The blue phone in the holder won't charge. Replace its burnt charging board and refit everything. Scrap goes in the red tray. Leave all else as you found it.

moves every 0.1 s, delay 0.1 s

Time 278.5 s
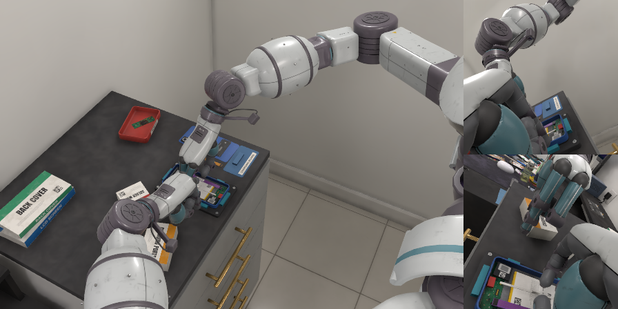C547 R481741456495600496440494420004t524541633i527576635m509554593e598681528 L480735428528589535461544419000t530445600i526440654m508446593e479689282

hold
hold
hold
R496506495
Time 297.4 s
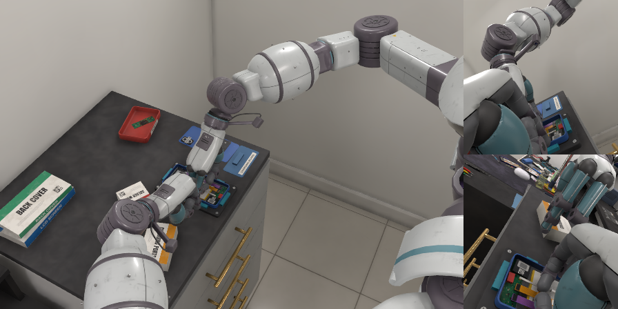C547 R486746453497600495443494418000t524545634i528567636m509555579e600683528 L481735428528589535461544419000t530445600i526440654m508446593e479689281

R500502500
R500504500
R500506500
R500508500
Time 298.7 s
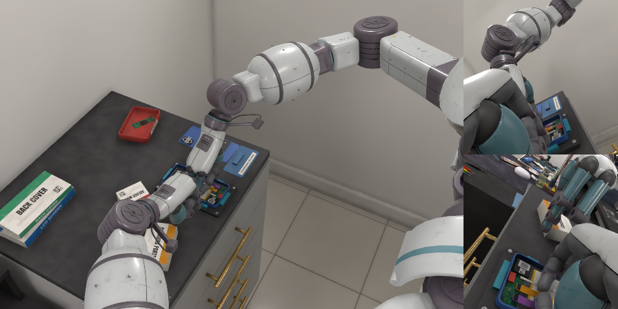C547 R486746453497600495443494418000t524545633i528568636m509555579e600684528 L481735428528589535461544419000t530445600i526440654m508446593e479689281

R500497500
hold
hold
hold
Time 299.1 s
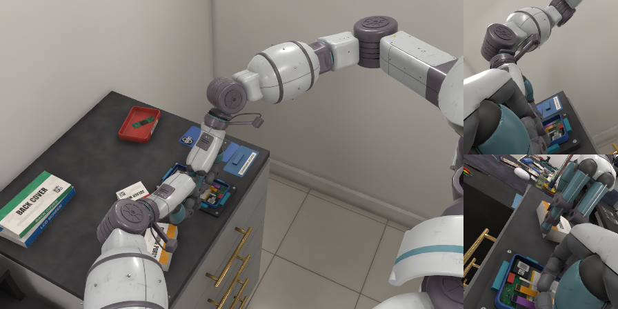C547 R486745453497600495443494418000t524545633i528568636m509555579e600684528 L481735428528589535461544419000t530445600i526440654m508446593e479689281

hold
R500501501499500498500
R500502501498500496500e495498499
R499502500
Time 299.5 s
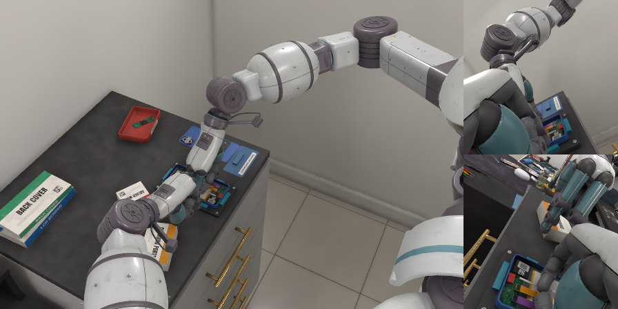C547 R486746453499600494443494418000t524545633i528568636m509555579e599683528 L481735428528589535461544419000t530445600i526440654m508446593e479689281

hold
hold
hold
Rt501504498i501495497
Rt501500500i500499500
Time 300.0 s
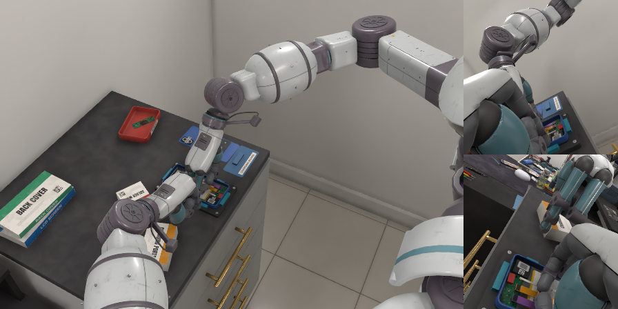C547 R486746453500600493443494418000t524545633i528568636m509555579e599683527 L481735428528589535461544419000t530445600i526440654m508446593e479689281

Rt500499500i500501500
hold
Rt500498500i500502500
Rt500496500i499506500m500499505
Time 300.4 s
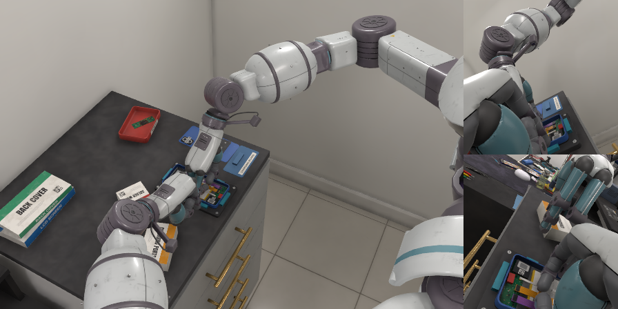C547 R486746453500600493443494418000t524544633i528569636m509555579e599683528 L481735428528589535461544419000t530445600i526440654m508446593e479689281

Rt500494500i499508499m500500507
Rt500496500i499506499m500500507
Rm500500508
Rm500500507
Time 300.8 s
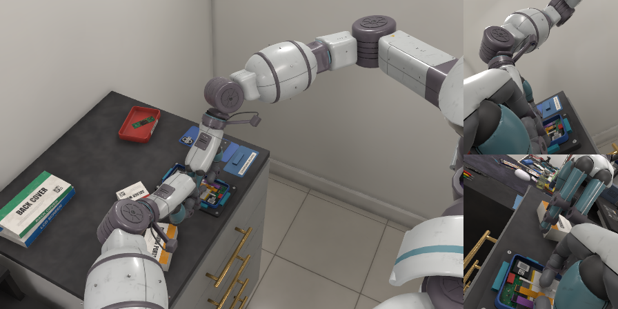C547 R486746453500600493443495418005t524540633i527576635m509554586e599683528 L481735428528589535461544419000t530445600i526440654m508446593e479689281

hold
Rt501500500
hold
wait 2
R500490502500501500500t500499501
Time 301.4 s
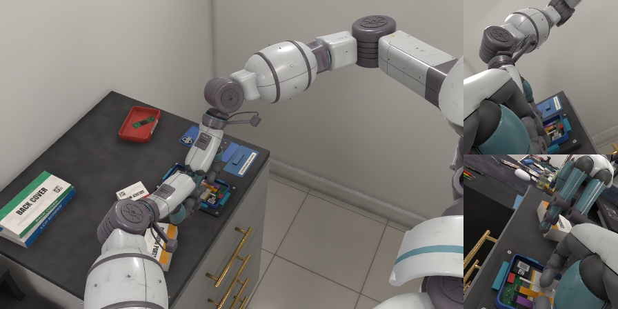C547 R486746453500600493443495418005t524540633i527576635m509554592e599683527 L481735428528589535461544419000t530445600i526440654m508446593e479689281

R501481506500502500500
R501480520501506500500t500501501
R502487535502510500500t500502500 L500500502
R503491544503513499500e523486509 L500501512499500501500
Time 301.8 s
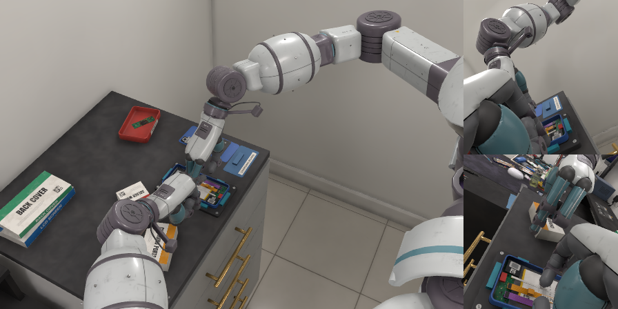C547 R486739462500600495436496423005t524540634i527576635m509555592e604679530 L480735428528589535461544419000t530445600i526440654m508446593e479689282

R503492546503514499500e523485509 L500502525497501502500
R502492546502514500500e522487508 L500503538495501502500
R502495544502513500500 L500506546493500503500
R501494536502511500500 L499504549494500504500e486491552
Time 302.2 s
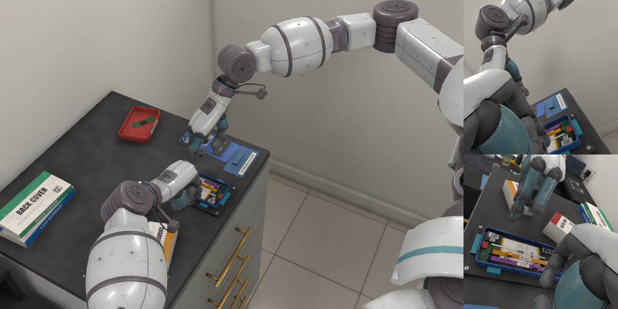C547 R487736482500600499421499438004t524541634i527576635m509555592e614674533 L480737442526592528459537416000t530445600i526440654m508446593e473688298

R502495525502508500500 L500506545495500504500e489491549
R502498513 L500512527497500503500
R501500503501501500500 L500518510499500501500
L498517500
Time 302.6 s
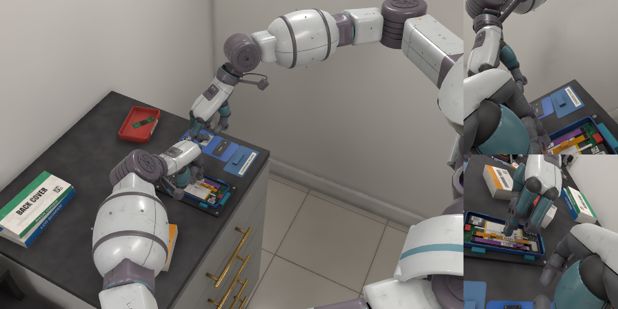C547 R488734489500600500417500444004t524541634i527576635m509555592e617673534 L480742455523595523457531415000t530445600i526440654m508446593e471688312

R499499498 L499514499
L500513500
L501516500i500501500
L500520499e502505501
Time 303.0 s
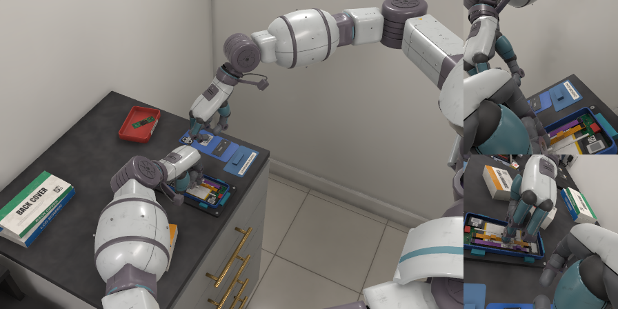C547 R488734488500600501417500444004t524541634i527576635m509555592e617672534 L480745455523594524458532415000t530445600i526441653m508446593e472690312

L500524499i500499500
L501518500
L501510500
L501502501i500498501
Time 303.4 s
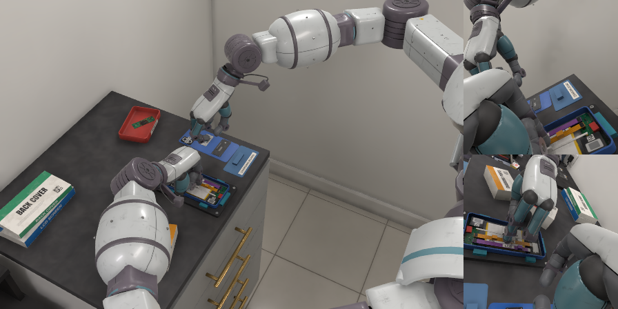C547 R489734488500600501417500444004t524541634i527576635m509555592e617672534 L480745455523594525458533415000t530446600i526441653m508446593e472690312

L501494500
L501487500i500499501
L501484500
L500490499i500501500
